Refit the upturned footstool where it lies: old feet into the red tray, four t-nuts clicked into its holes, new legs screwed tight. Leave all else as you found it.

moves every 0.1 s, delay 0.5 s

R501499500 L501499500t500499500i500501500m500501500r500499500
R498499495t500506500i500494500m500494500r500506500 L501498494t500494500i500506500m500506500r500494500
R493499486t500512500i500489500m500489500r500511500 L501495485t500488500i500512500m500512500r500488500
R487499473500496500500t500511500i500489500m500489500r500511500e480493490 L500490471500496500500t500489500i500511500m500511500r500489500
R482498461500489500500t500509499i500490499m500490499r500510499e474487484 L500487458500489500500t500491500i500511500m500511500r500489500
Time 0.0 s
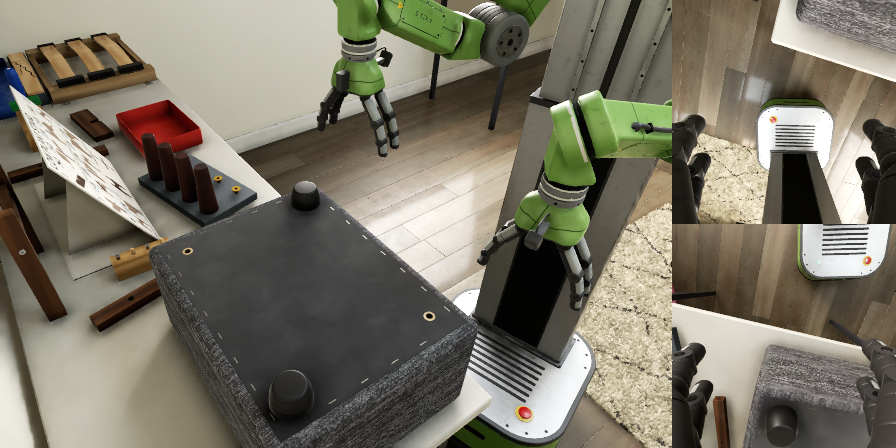C539 R510619460500600500577500436126t518426647i518574647m482574647r482426647e575583490 L576640388500600500423500564126t518574647i518426647m482426647r482574647e644590423

R483497451500480500500t500506500i500489500m500489500r500511500e472484480 L500485449500480500500t500494500i500511500m500511500r500489500
R489497445499473501500t500505500i500489500m500489500r500511500e475486477 L500484446500473500500t500495500i500511500m500511500r500489500
R503496445499470501500t500505500i500489500m500489500r500511500 L500482446499470500500t500495500i500510500m500510500r500490500
R517495448499469501500t500507500i500496500m500496500r500504500 L501482446499469500500t500493500i500504500m500504500r500496500
R531495456499468500500t500508500i500496500m500496500r500504500 L502482448499469500500t500492500i500504500m500504500r500496500
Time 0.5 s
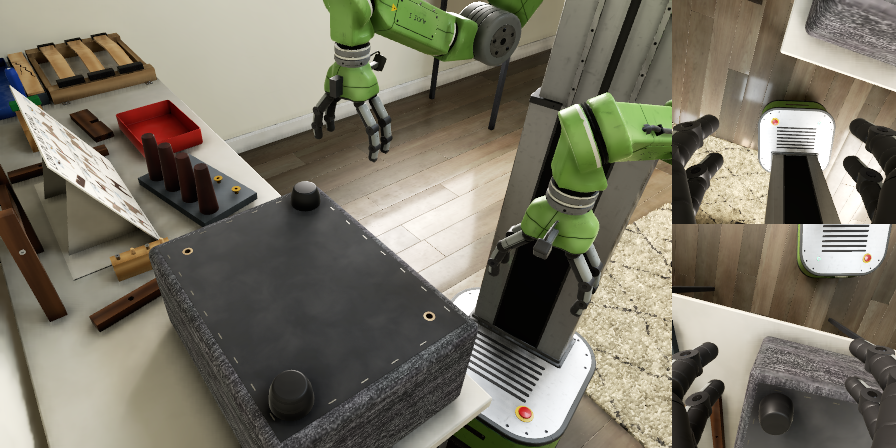C539 R505618450501600501581500441105t518439647i518560647m482560647r482440647e568580486 L576636377500600500419500559105t518560647i518440647m482440647r482560647e639588419

R543495464499468500500t500502501i500491500m500491500r500509500 L502482447499469500500t500498500i500508500m500508500r500492500
R550495471499468500500t500519499i500465494m500465494r500535494 L501482447499469500500t500481499i500534494m500534494r500466494
R552496475499468500500t500501500i500501500m500501500r500499500 L501482446499469500500t500499500i500499500m500499500r500501500
R552497477499469499500t500499499 L500482447499469500500t500501499i500490500m500490500r500510500
R553497478499469499500 L500483447499469500500
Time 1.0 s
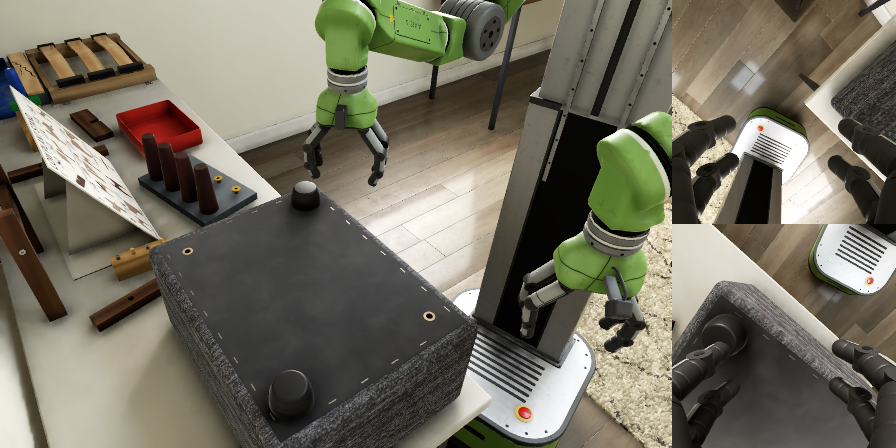C539 R507617423500600501599500489083t518450647i518548647m482548647r482452647e560574476 L576628349500600501401500510082t518550647i518452647m482452647r482548647e628582403

R549497478499469499500r500493500 L499484450499469500500t500502500i500493500m500493500r500507500
R542497479500469499500 L500485456499469500500
R532497483500472499500 L500488467499473500500
R522497488500478499500 L500491477499478501500
R513498493499486499500 L500494488499486501500
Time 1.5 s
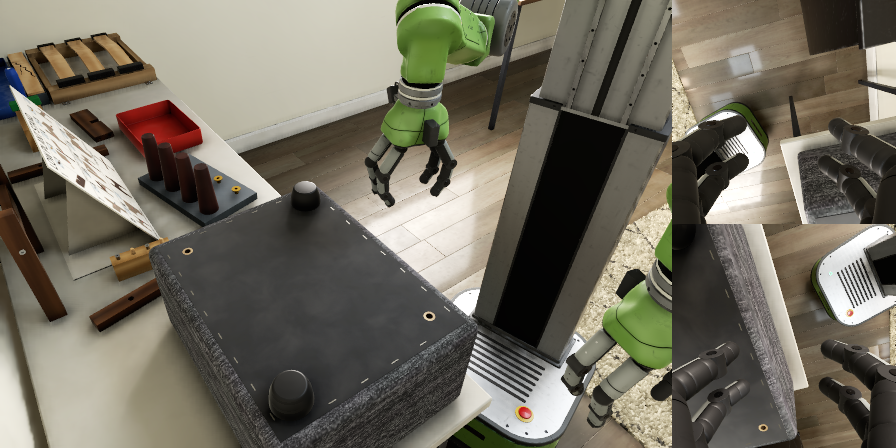C539 R534615409499600500589501545074t518454647i518544647m482544647r482456647e567573476 L576619320500600501411501455074t518546646i518456647m482456647r482544647e619572382

L500496496499494500500
hold
hold
hold
L500500502
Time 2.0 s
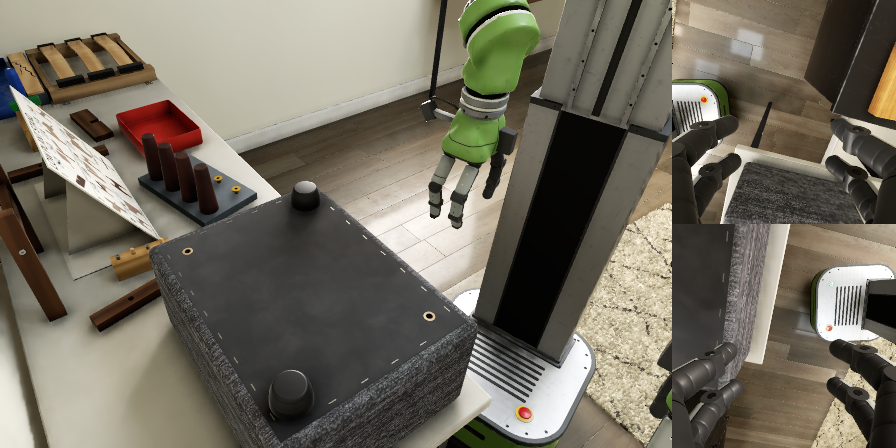C539 R549614401500600501562500578077t518454646i518546647m482546647r482454647e569571473 L576614304500600501438501421077t518547647i518454647m482454647r482546647e615563369

hold
R500499502 L500500503
hold
hold
L501498502
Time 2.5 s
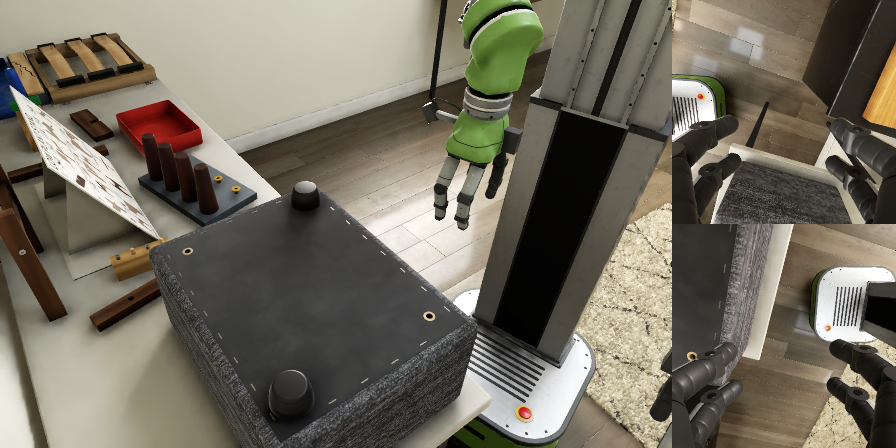C539 R549614401500600500561500579077t518454646i518546647m482546647r482454647e569571473 L576614304500600500439500421077t518547647i518454647m482454647r482546647e615562369

hold
B501499499
B505493492
B513481481
B521468469
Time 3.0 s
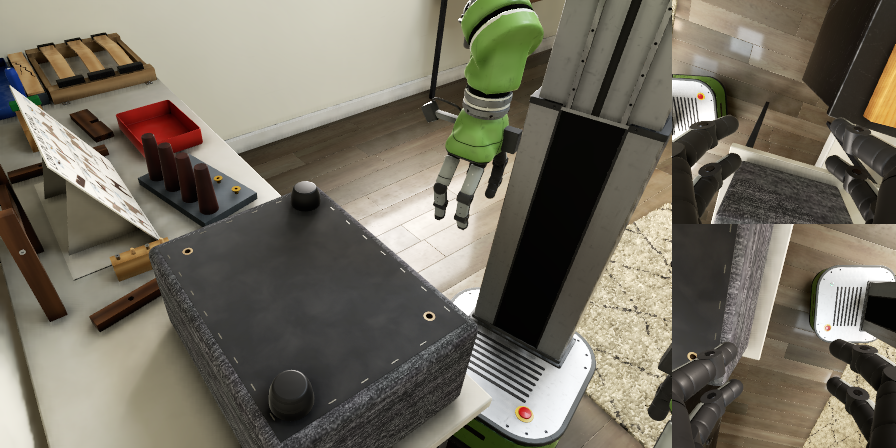C539 R549614401500600500562500579077t518454646i518546647m482546647r482454647e569571473 L576614304500600500439500421077t518547647i518454647m482454647r482546647e615563370

B527458459
B531451451
B533448448
B532449450
B529455455
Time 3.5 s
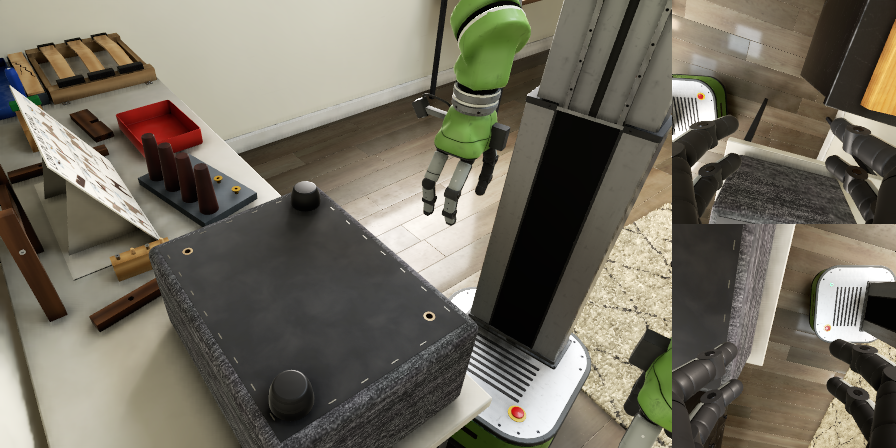C539 R539613405499600500565501576077t518454646i518546647m482546647r482454647e560571477 L562614307499600501435500424077t518547647i518454647m482454647r482546647e601563371

B524463462
B517475473
B508487486
hold
R505499497
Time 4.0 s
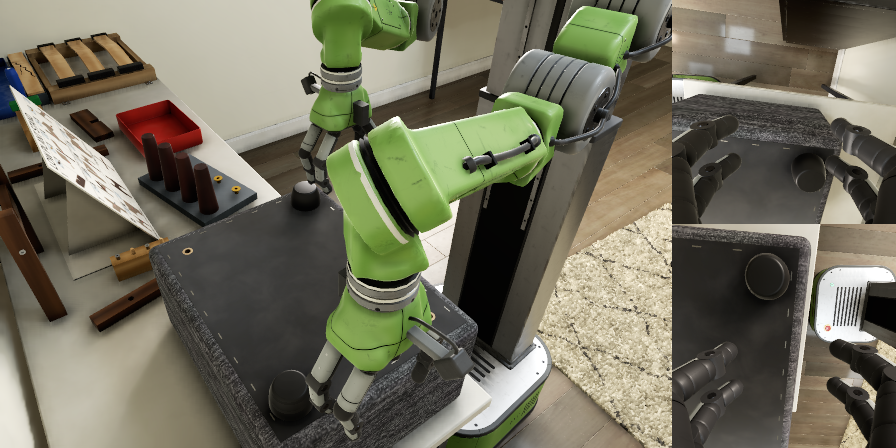C539 R495614427501600500578500563077t518454646i518546647m482546647r482454647e532571493 L500615327501600500423501437077t518547647i518454647m482454647r482546647e554563382

hold
hold
hold
hold
hold
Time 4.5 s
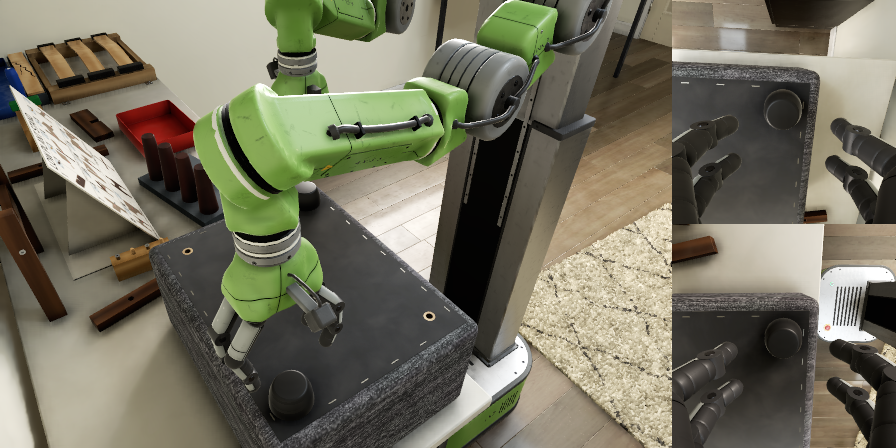C539 R487614435500600500581500559077t518454646i518546647m482546647r482454647e525571499 L486614334500600500420500441077t518547647i518454647m482454647r482546647e542563386

hold
hold
hold
R501510501t500504500i500496500m500496500r500503500 L502510501t500496500i500504500m500504500r500496500
R499525503t500505500i500495500m500495500r500505500 L501524502t500495500i500505500m500505500r500495500
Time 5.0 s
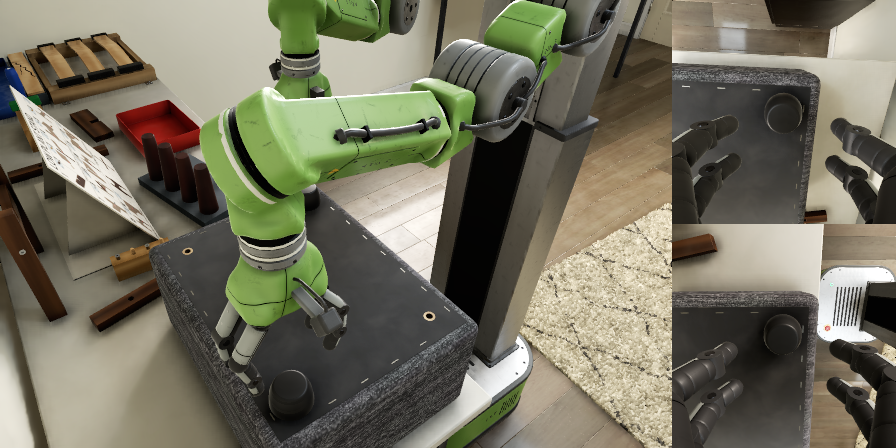C539 R486614434500600500581500559077t518454646i518546647m482546647r482454647e525571498 L485614334500600500419501441077t518547647i518454647m482454647r482546647e542563386

R498540503t500505500 L501538503i500505500m500505500r500495500
R498545503t500505500i500495500m500495500r500505500 L501543502t500495500i500505500m500505500r500495500
R500539502t500505500i500495500m500495500r500505500 L501539502t500495500i500505500m500505500r500495500
R501527502t500505500i500493499m500493499r500507499 L501526501t500499500i500502500m500502500r500498500
R501513501t500518496i500474494m500474494r500526494 L501512501t500490499i500516498m500516498r500484498
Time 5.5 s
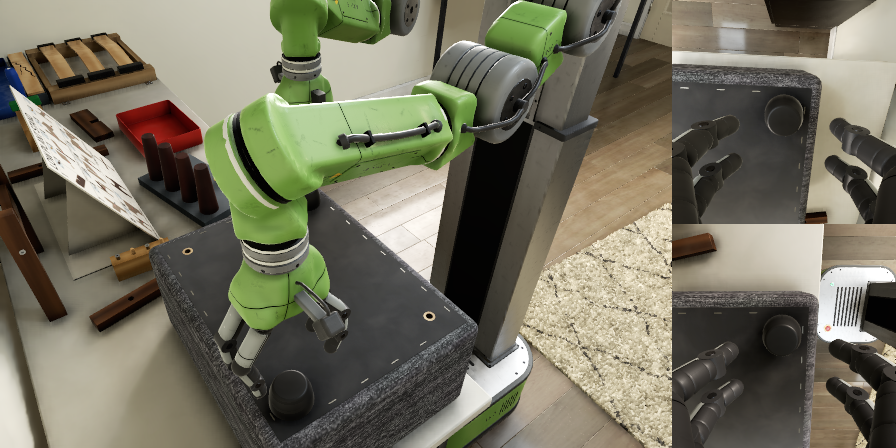C539 R487619434500600500581500559071t518457646i518544647m482544647r482456647e526574499 L486619334500600501420501441071t518543647i518457647m482457647r482543647e542564387

Rt500500501i500499500m500499500r500501500 Lt500498500i500501500m500501500r500499500
R501499501t500495501i500506501m500506501r500493501
Rt500505500i500492500m500492500r500509499 Lt500498501i500502501m500502501r500498501
Rt500530490i500461485m500461485r500540485 Lt500495500i500505500m500505500r500495500
Rt500544479i500443465m500443465r500557466 L501499501t500495500
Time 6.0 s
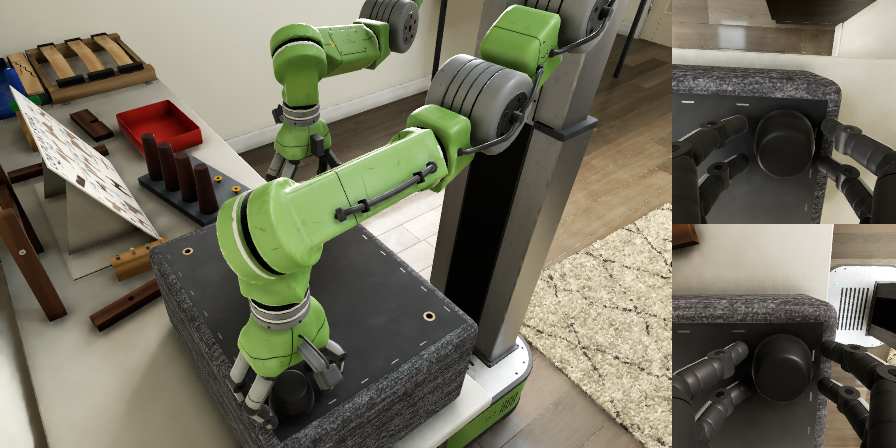C539 R486636435500600500581500559047t518468646i518531645m482531645r482469645e526581501 L486636334501600501420501441056t518537647i518465646m482465646r482535646e542568387

Rt500544474i500445459m500446459r500558457 Lt500494500i500505500m500505500r500495500
Rt499542475i500446460m500446460r500557458 Lt500494500i500505500m500505500r500495500
Rt499541476r500557459 Lt500494500i500505500m500505500r500495500
Rt498540477 Lt500498500i500501500m500501500r500499500
Lt500481493i500526490m500527490r500473490
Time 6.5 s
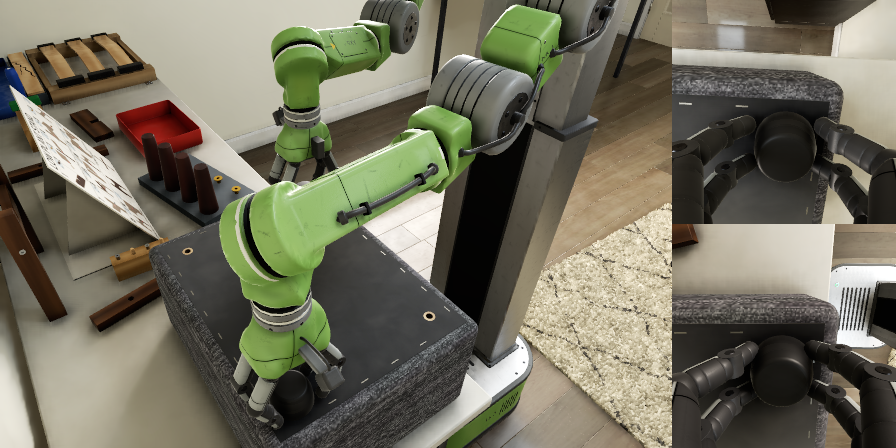C539 R486636435500600500581500559035t519473645i518524645m482524645r482473645e526581501 L486636334500600500420500441045t518531647i518470647m482470647r482530647e543568387

Lt500464482i500548473m500549473r500451473
Lt500454470i500558455m500559454r500441454
Lt499456472i500556457m500558456r500442456
Li500556457r500442456
Lt498458474
hold
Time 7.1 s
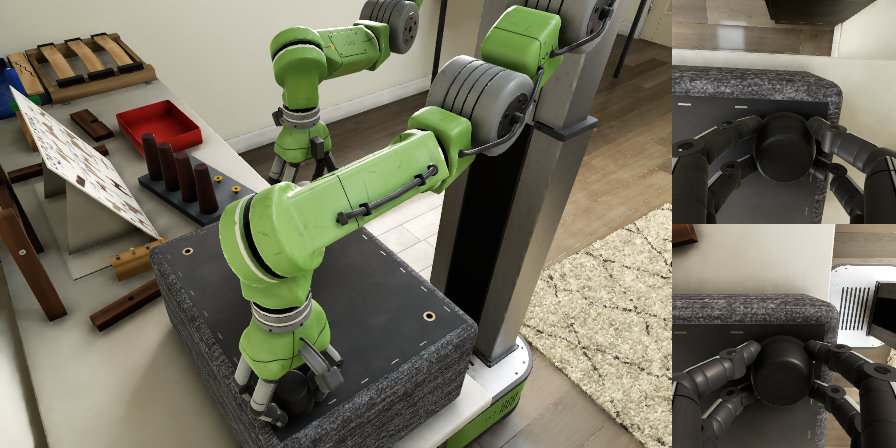C539 R486636435500600500580500559034t519474645i518524645m482524645r482474645e526581501 L486636334500600500419500441033t519525646i518476646m482474646r482526646e543568387

hold
L501496502
L501493502
L501490502
L501486502
R501498502 L501483502
R501496502 L501488502
R501493502 L501489501
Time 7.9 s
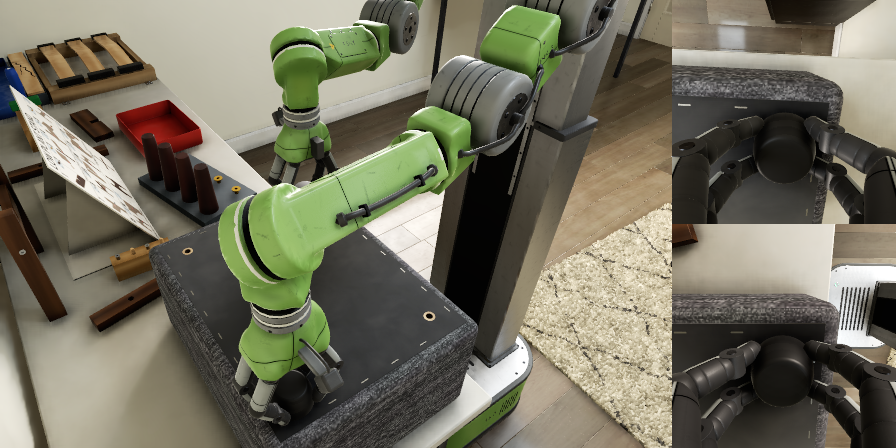C539 R486636435500600500580500559034t519474645i518524645m482524645r482474645e526581501 L486636334501600501419501441031t519523645i518476646m482475646r482526646e543568387

R501490502 L501488501
R501487502 L502488502
R501489502 L502490503
R501489501 L501492502
R500488501 L500494501
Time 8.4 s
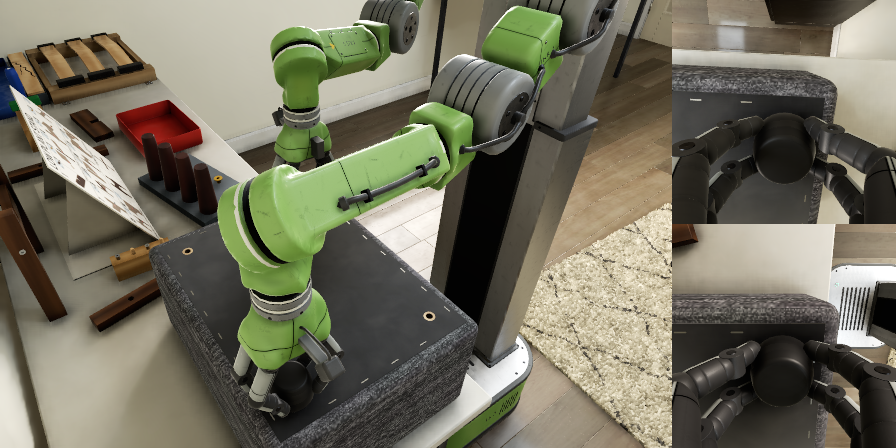C539 R486636435500600500580500559034t519474645i518524645m482523645r482474645e526581501 L486631334500600500420500441031t519523645i518476646m482475646r482526646e543567387

R500488501 L500497501
R500487501
R501491501
hold
hold
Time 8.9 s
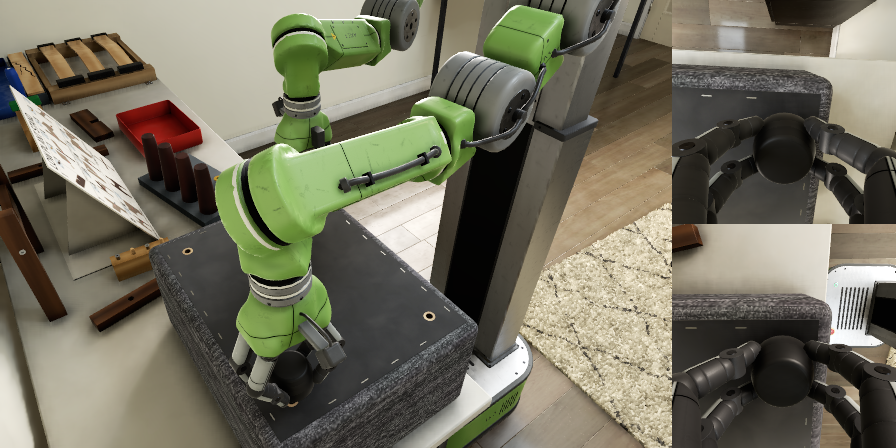C539 R486630435500600500581500559034t519474645i518524645m482524645r482474645e526579501 L487626334500600500420500441031t519523645i518476646m482475646r482526646e543567387

hold
Rt499540478i501445460m501446460r501557458
R500500501
R500501501
R500502501 L501500501
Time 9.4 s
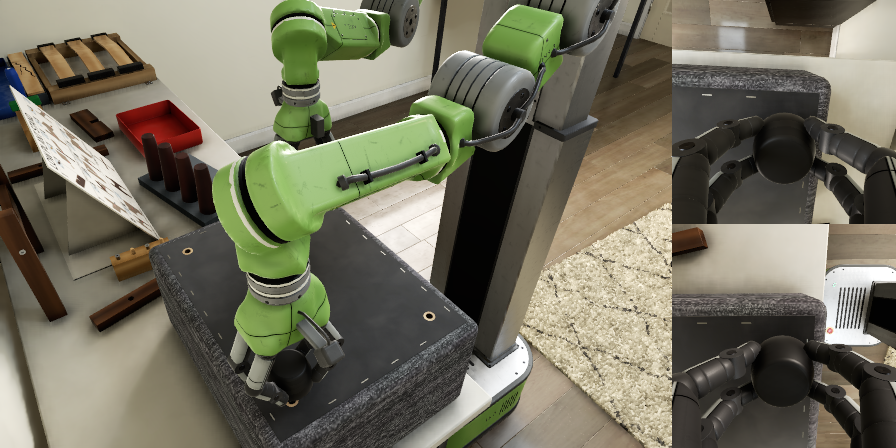C539 R486626435500600500581500559034t519474645i518524645m482524645r482474645e526578500 L486626334500600500419500441031t519523645i518476646m482475646r482526646e543566387

hold
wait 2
R497499504 L498498511t498458475i501556456m501558455r501442456
R492499508t498540478i501446460m501446460r501557458 L495498523
R486498512i501446460m501446460r501557458 L492498537
R482497515i501446460m501446460r501557458 L489497547
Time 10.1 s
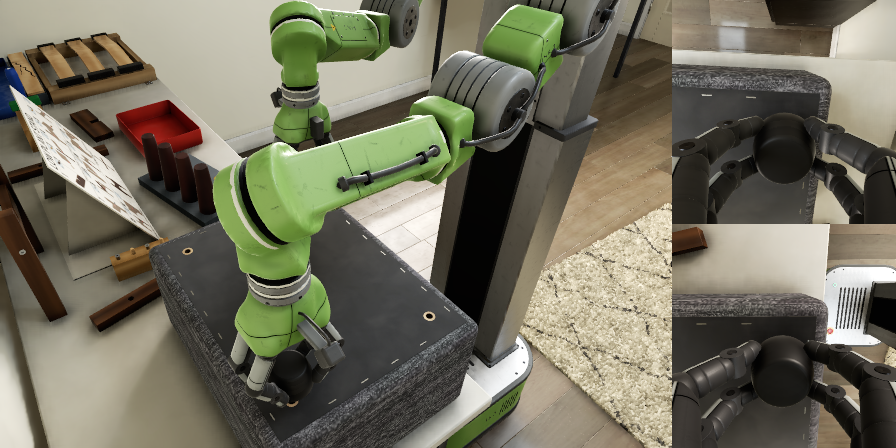C539 R486627435500600500581500559033t520475645i518524645m482524645r482474645e526578500 L486626334500600500420500441031t519523645i518476646m482475646r482526646e543567387

R479497516i501446460m501446460r501557458 L488497554
R478498517i501446460m501446460r501557458 L488497555
R478498516i501446460m501446460r501557458 L488497555
R479497516i501446459m501446459r501557457 L487498555
R479497516i501446459m501446459r501557457 L487498554
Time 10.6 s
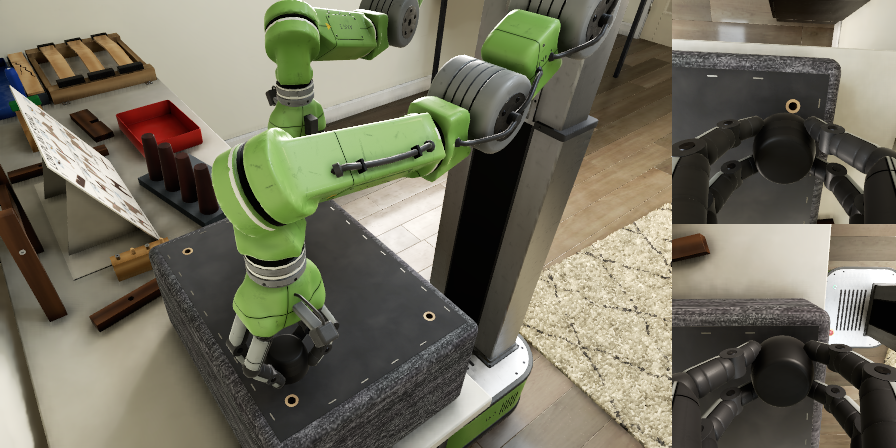C539 R482627438500600500581500559034t520474645i518524645m482524645r482474645e525578501 L484626344500600500420500441031t519523645i518476646m482475646r482526646e544572395

R479497516i501446459m501446459r501557457 L488498554i501556456m501558455r501442456
R479497516i501446459m501446459r501557457 L488498555i501556456m501558455r501442456
R479497516i501446459m502446459r501557457 L488497555i501556456m501558455r501442456
R478497516i502446459m502446459r501557457 L488498555i501556456m501558455r501442456
R479497516i502446459m502446459r502557457 L488497554i501556456m501558455r501442456
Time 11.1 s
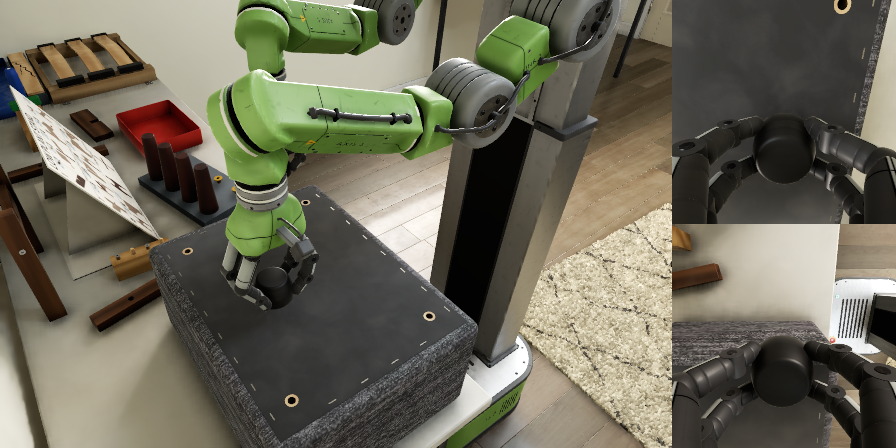C539 R470626446500600500581500559034t519474645i518524645m482524645r482474645e523576501 L477625373500600500420500441031t519523645i518476646m482475646r482526646e544577409

R479498516i502446459m502446459r502557457 L488498554i501556456m501558455r501442456
R479498515i502446459m502446459r502557457 L488497554i501556456m501558455r501442456
R479497515i502446459m502446459r502557457 L488498553i501556456m501558455r501442456
R480497515i502446459m502446459r502557457 L488497553i501556456m501558455r501442456
R482497514i502446459m502446459r502557457 L490498548i501556456m501558455r501442456
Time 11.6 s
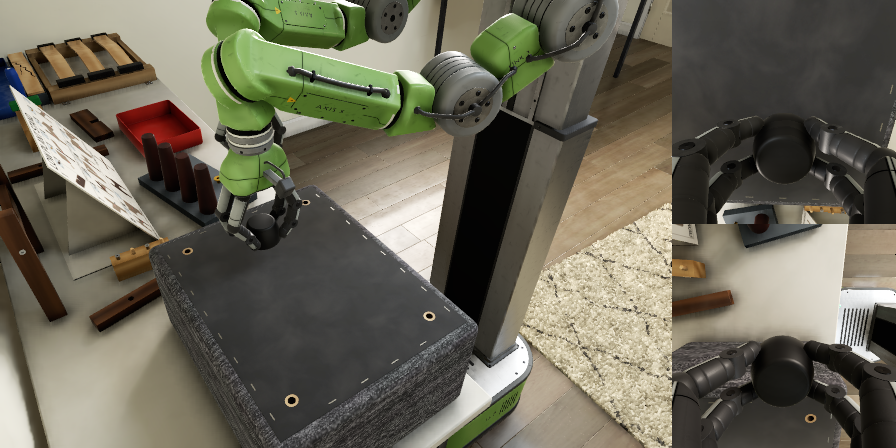C539 R458625455500600500581500559034t519474645i518524645m482524645r482474645e518575501 L470624401500600500420500441031t519523645i518476646m482475646r482526646e543579421

R484497512i502446459m502446459r502557457 L492498541t498459475i501556456m501558455r501442456
R489498509i502446459m502446459r502557457 L494498531i501556456m501558455r501442456
R494498505i502446459m502446459r502557457 L496498520i502556456m501558455r502442456
R498499502i502446459m502446459r502557457 L499498509i502556456m502558455r502442456
Ri502446459m502446459r502557457 Li502556456m502558455r502442456
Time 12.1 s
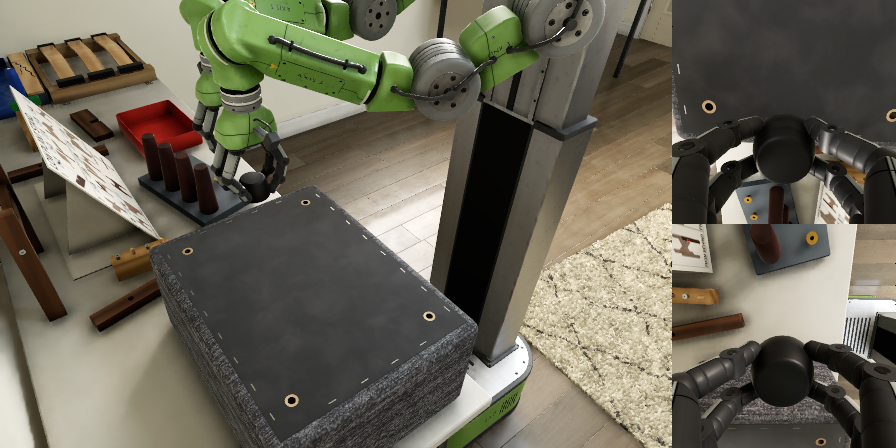C539 R447624463501600500581500559034t519474645i518524645m482524645r482474645e513574501 L464623429500600500420500441031t519523645i518476646m482475646r482526646e538577431

Ri502446459m502446459r502557457 L502499500i502556456m502558455r502442456
Ri502446459m502446459r502557457 Li502556456m502558455r502442456
Rt498540479i502446460m502446460r502557457 Li502556456m502558455r502442456
Ri502446460m502446460r502557457 Li502556456m502558455r502442456
R502499500i502446460m502446460r502557457 L502499499i502556456m502558455r502442456
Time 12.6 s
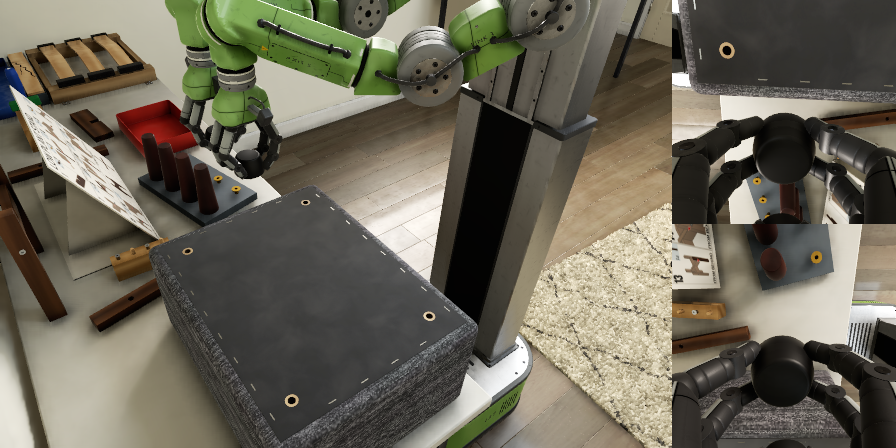C539 R442623466500600500581500559034t519474645i518524645m482524645r482474645e510573501 L461623441500600500420500441031t519523645i518476646m482475646r482526646e536576435

R503498499i502445459m502446459r502557457 L502499498i502556456m502558455r502442456
Ri502445459m502446459r502557457 Li502556456m502558455r502442456
Ri502445460m502446460r502557457 Li502556456m502558455r502442456
Ri502446460m502446460r502557457 Li502556456m502558455r502442456
Ri502445460m502446460r502557457 Lt499459476i502556456m502558455r502442456
Ri502445460m502446460r502557457 Li502556456m502558455r502442456 B500499500
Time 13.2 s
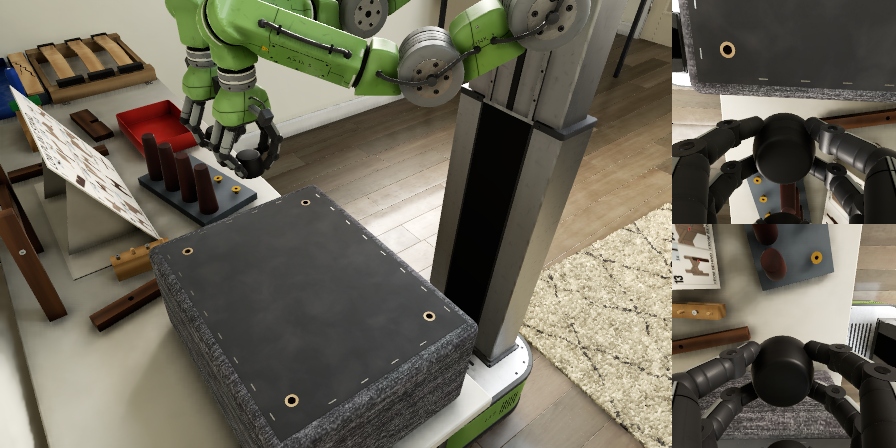C539 R442623466500600500581500559034t519474645i518524645m482524645r482474645e511573501 L461623441500600500420500441031t519523645i518476646m482475646r482526646e536576435

Ri502445460m502446460r502557457 Li502556456m502558455r502442456 B500495500
Ri502445460m502446460r502557457 Lt498459476i502556456m502557455r502442456 B500489500
Ri502445460m502446460r502557457 Li502556456m502557455r502442456 B500484500
Ri502445460m502446460r502557457 Li502556456m502557455r502442456 B499478500
Ri502445460m502446460r502557457 Li502556456m502557455r502442456 B499473500
Ri502445459m502446459r502557457 Li502556456m502557455r502442456 B499468500
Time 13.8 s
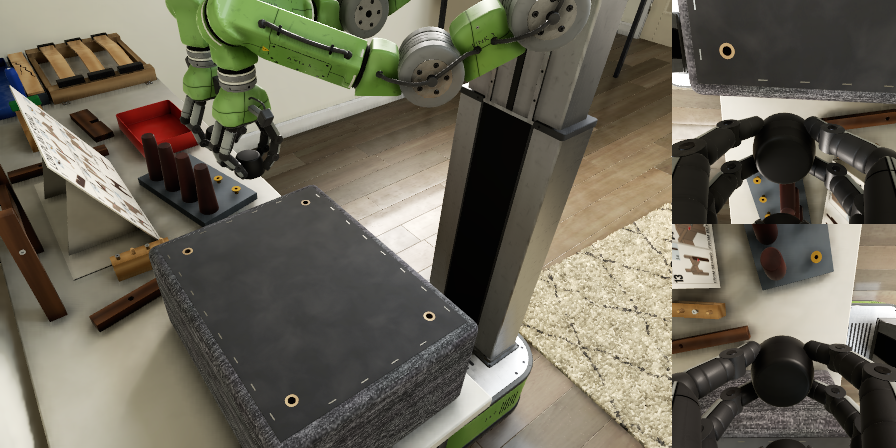C539 R442623466500600500581500559034t519474645i518524645m482524645r482474645e510573501 L461623441500600500420500441031t520523645i518476646m482475646r482526646e536576436

Ri502445459m502446459r502557457 Li502556456m502557455r502442456 B499463500
Ri502445460m502446460r502557457 Li502556456m502557455r502442456 B499459501
Ri502446460m502446460r502557457 Li502556456m502557455r502442456 B499454501
Ri502445459m502446459r502557457 Li502556456m502557455r502442456 B499450500
Ri502445459m502446459r502557457 Li502556456m502557455r502442456 B499447500
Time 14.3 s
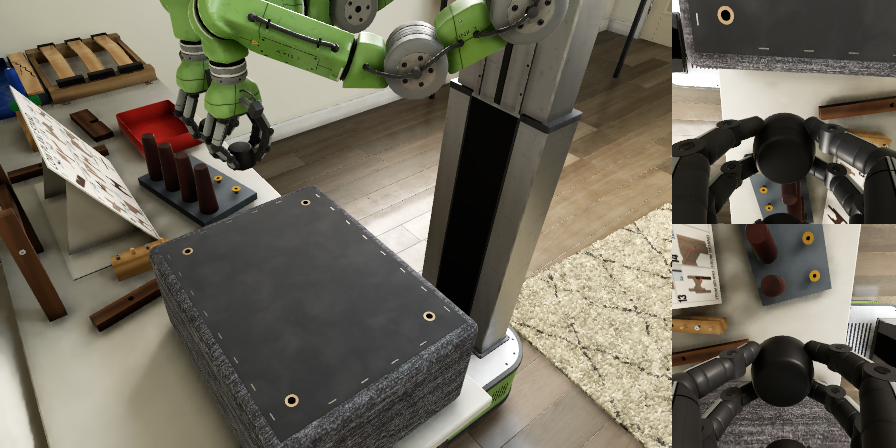C539 R436623476500600500581500559034t519474645i518524645m482524645r482474645e504573511 L454623451500600500420500441031t519523645i518476646m482475646r482526646e529576446

R500500502i502445459m502446459r502557456 Li502556456m502557455r502442456 B499444500
Ri503446459m503446459r502557456 Li502556456m502557455r502442456 B499441501
Ri503445459m503446459r502557456 Li502556456m502557455r502442456 B499439501
Ri503445459m503446459r502557456 Li502556456m502557455r502442456 B498438501
Ri503445459m503446459r502557456 Li502556456m502557455r502442456 B498436500
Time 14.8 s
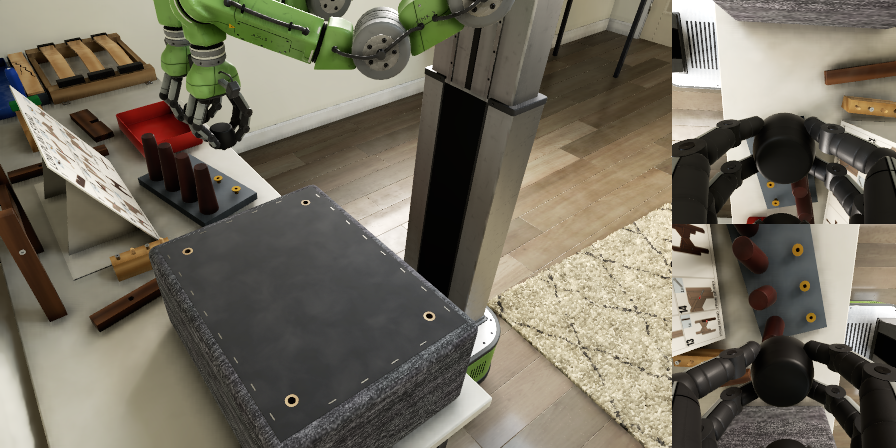C539 R423623496500600500581500559034t519474645i518524645m482524645r482474645e490573532 L441623471500600500420500441031t519523645i518476646m482475646r482526646e516576466

Ri503445459m503446459r502557456 Li502556456m502557455r502442456 B498435500
Ri503445459m503446459r503557456 Li502556456m502557455r502442456 B499436500
Ri503445459m503446459r503557456 Li502556456m502557455r502442456 B499436501
Ri503445459m503446459r503557456 Li502556456m502557455r502442456 B499436501
Ri503445459m503446459r503557456 Li502556456m502557455r502442456 B498438500
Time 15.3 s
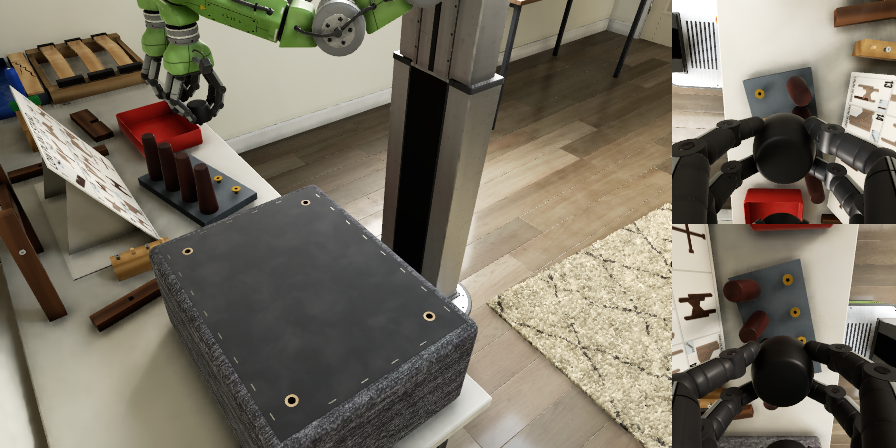C539 R405623523500600500580500559034t519474645i518524645m482524645r482474645e473573558 L423623498500600500420500440031t519523645i518476646m482475646r482526646e499576493

Ri503445459m503446459r503557456 Li502556456m502557455r502442456 B498439500
Ri503445459m503446459r503557456 Li502556456m502557455r502442456 B498442500
Ri503445459m503446459r503557456 Li502556456m502557455r502442456 B499444501
Ri503445459m503446459r503557456 Li502556456m502557455r502442456 B499448501
Ri503445459m503446459r503557456 Li502556456m502557455r503442456 B499450501
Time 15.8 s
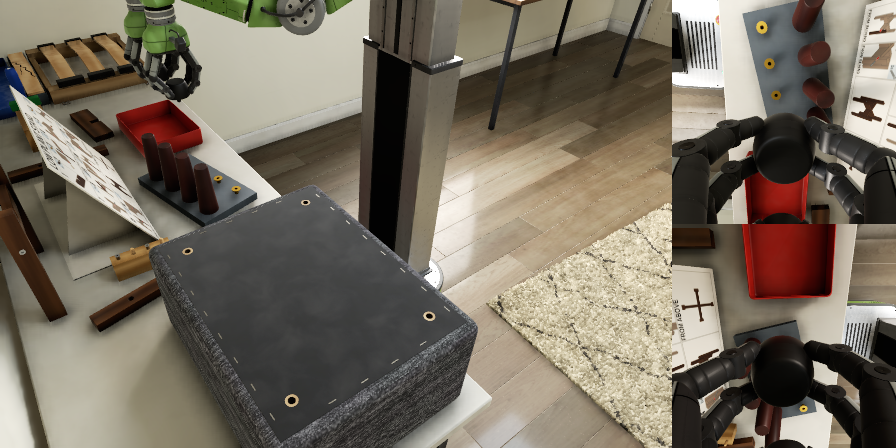C539 R386623551500600500580500559034t519474645i518524645m482524645r482474645e455573586 L405623526500600500420500440031t519523645i518476646m482475646r482526646e481576521

Rt498539479i503445459m503446459r503557456 Li503556456m502557455r503442456 B499455500
Ri503445459m503446459r503557456 Li503556456m503557455r503442456 B499459500
Ri503445459m503446459r503557456 Li503556456m503557455r503442456 B499464500
Ri503445459m503446459r503556456 Li503556456m503557455r503442456 B499468500
Ri503445459m503446459r503556456 Li503556455m503557454r503442455 B499474500
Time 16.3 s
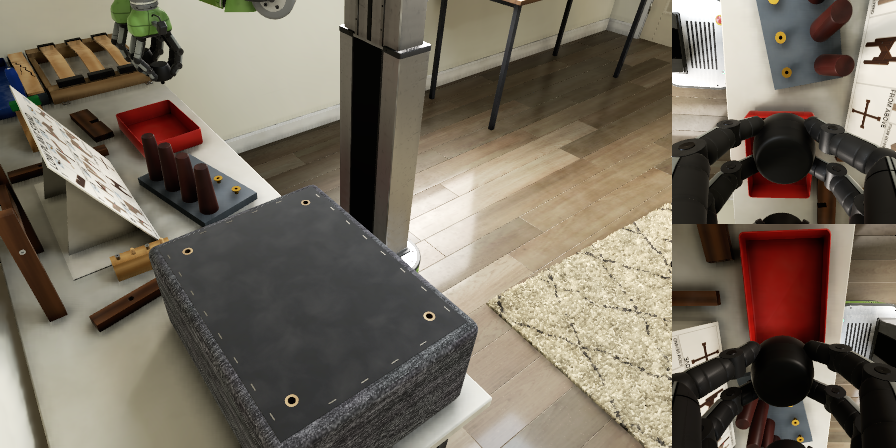C539 R371623575500600500580500560034t519474645i518524645m482524645r482474645e439573610 L389623550500600500420500440031t519523645i518476646m482475646r482526646e465576544

Ri503445459m503446459r503556456 Li503556455m503557454r503442455 B500479500
Ri503445459m503446459r503556456 Li503556456m503557455r503442456 B500485500
Ri503445459m503446459r503556456 Li503556456m503557455r503442456 B500490500
Ri503445459m503446459r503556456 Li503556456m503557455r503442456
Ri503445459m503446459r503556456 Lt498459477i503556456m503557455r503442456
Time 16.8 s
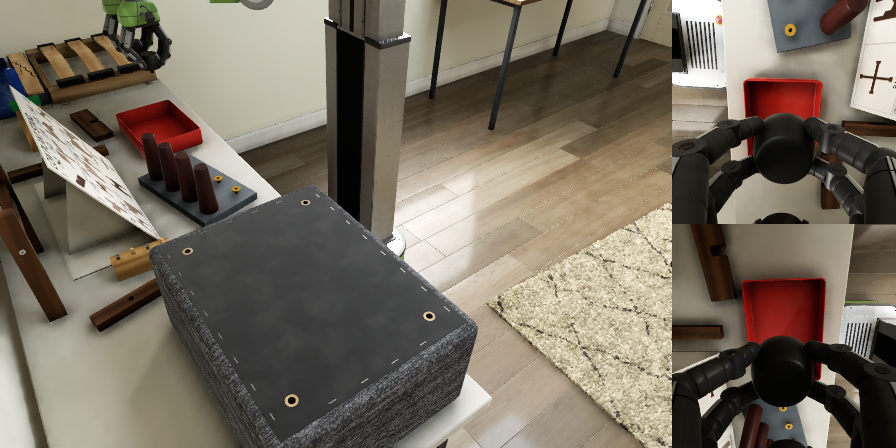C539 R361623590500600500580500560034t519474645i518524645m482524645r482474645e429573625 L379623565500600500420500440031t519523645i518476646m482475646r482526646e455576560

Ri503445459m503446459r503556456 Li503556456m503557455r503442456
Ri503445459m503446459r503556456 Li503556456m503557455r503442456
Ri503445459m503446459r503556456 Li503556455m503557454r503442455
Rt499540480i503445459m503446459r503556456 Li503556455m503557454r503442455
Ri503445459m503446459r503556456 Li503556456m503557455r503442456
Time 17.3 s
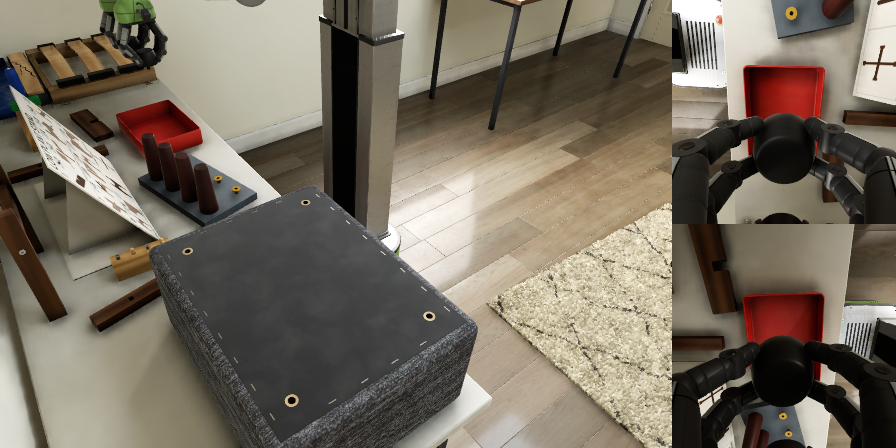C539 R358623593500600500580500560034t519474645i518524645m482524645r482474645e426573629 L377623568500600500420500440031t519523645i518476646m482475646r482526646e453576563

Ri503445459m503446459r503556456 Li503556456m503557455r503442456
Ri503446459m503446459r503556456 Li503556456m503557455r503442456
Ri503446459m503446459r503557456 Li503556456m503557455r503442456
Ri503445459m503446459r503557456 Li503556455m503557454r503442455
R501501500i503446459m503446459r503557456 L502501500i503556455m503557454r503442455
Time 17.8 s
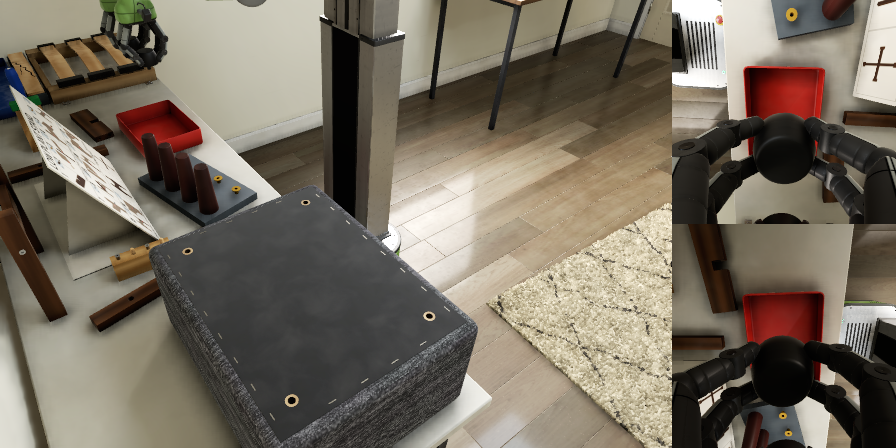C539 R358623593500600500580500560034t519474645i518524645m482524645r482474645e426573629 L377623568500600500420500440031t519523645i518476646m482475646r482526646e452576563

R501506500i503446459m503446459r503557456e499507499 L501506500i503556456m503557455r503442456e499506500
R501514500i503446459m503446459r503557456e499515499 L501514500i503556456m503557455r503442456e499515500
R502522500i503446459m503446459r503557456e499522500 L501522500i503556456m503557455r503442456e499521500
R501527500i503446459m503446459r503557456e499524500 L501526500i503556455m503557454r503442455e500523500
R501525500i503446459m503446459r503557456e499524500 L501525499i503556455m503557454r503442455e500523500
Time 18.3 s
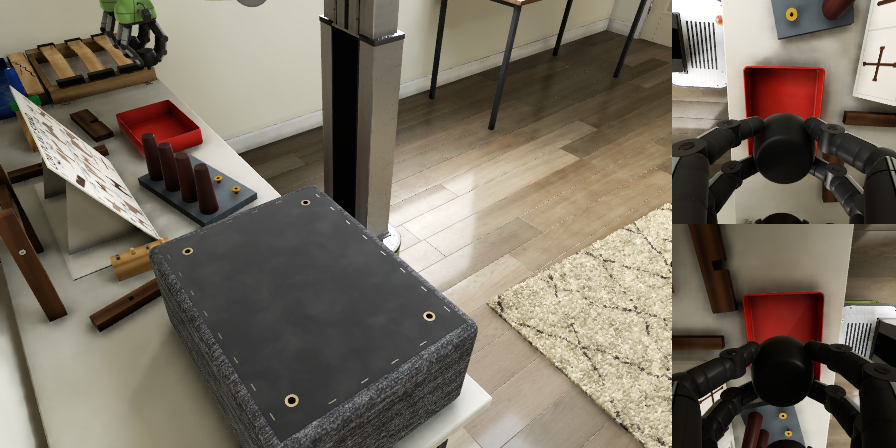C539 R359624593500600500580500560034t519474645i518524645m482524645r482474645e426573629 L377623568500600500420500440031t519523645i518476646m482475646r482526646e453576563

R501522500i503446459m503446459r503557456e499523499 L502523499i503556456m503557455r503442456e499523500
R502520500i503446459m503446459r503557456e499523499 L502521500i503556456m503557455r503442456e499522500
R502521500i503446459m503446459r503557456e499522499 L502521500i503556455m503557454r503442455e499522500
R502520500i503446459m503446459r503557456e499522499 L502520500i503556455m503557454r503442455e499522500
R501515500i503446459m503446459r503557456e498520499 L501515500i503556455m503557454r503442455e498520500
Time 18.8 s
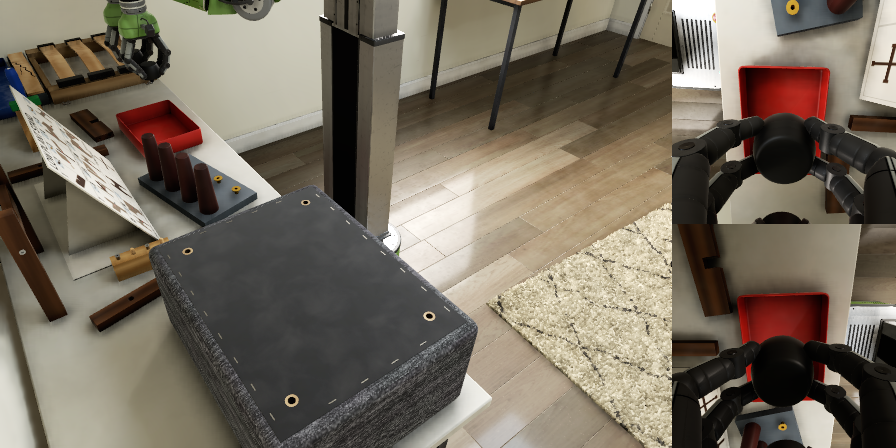C539 R358635593500600500580500560034t519474645i518524645m482524645r482474645e426584629 L377635568500600500420500440031t519523645i518476646m482475646r482526646e453586563

R501508499t498539480i503446459m503446459r503557456e498512499 L501508500i503556455m503557454r503442455e498513500
Ri503446459m503446459r503557456 Li503556455m503557454r503442455
Ri503446459m503446459r503557456 Li503556455m503557454r503442455
Ri503446459m503446459r503556456 Li503556455m503557454r503442455
Ri503446459m503446459r503556456 Li503556455m503557454r503442455
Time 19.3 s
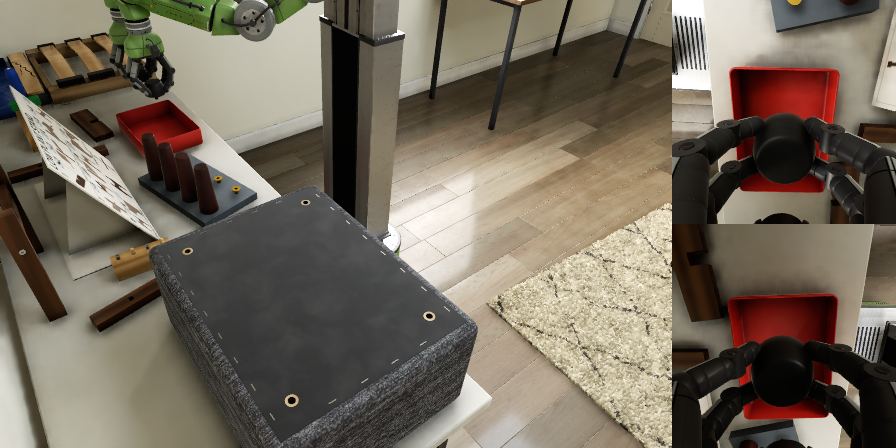C539 R359646593500600500580500560034t519474645i518524645m482524645r482474645e426595629 L377645568500600500420500440031t519523645i518476646m482475646r482526646e453598563

Ri503445459m504446459r503556456 Li503556455m503557454r503442455
R501506500i504445459m504446459r503556456 L501506500i503556455m503557454r503442455
R502515500i504445459m504446459r503556456 L502515500i503556455m503557454r504442455
R502527500i504445459m504446459r503556456 L503528499i504556455m503557454r504442455
R502538500i504445459m504446459r503556455 L503538500i504556455m504557454r504442455
